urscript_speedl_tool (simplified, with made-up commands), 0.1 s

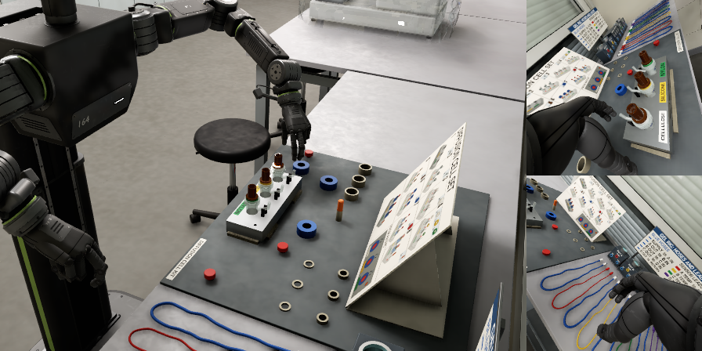R -274 576 598, 0 100 0, 99 0 -16, 42, tips 13 12 105, 20 66 105, 5 67 105, -8 33 55, -18 33 50. L 90 682 1199, -1 100 0, -35 0 94, 73, tips 12 4 105, 20 -82 105, 5 -82 105, -8 -34 56, -18 -33 50. Base. Camera 1602, 1 54 84, 100 -3 0

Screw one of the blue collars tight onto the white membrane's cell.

right: speedl(in_tool([0.000, 0.000, 0.000, 0.00, 0.00, 0.00]), a=5)
right: rq_move(122)
right: set_thumb([0.000, 0.000, 0.000])
right: set_index([0.000, 0.000, 0.000])
right: set_middle([0.000, 0.000, 0.000])
right: set_ring([0.000, 0.000, 0.000])
right: set_little([0.000, 0.000, 0.000])
left: speedl(in_tool([-0.120, 0.104, 0.096, 0.01, 0.00, 0.04]), a=5)
left: rq_move(25)
left: set_thumb([0.000, 0.000, 0.000])
left: set_index([0.000, 0.000, 0.000])
left: set_middle([0.000, 0.000, 0.000])
left: set_ring([0.000, 0.000, 0.000])
left: set_little([0.000, 0.000, 0.000])
set_base([0.000, 0.000, 0.00])
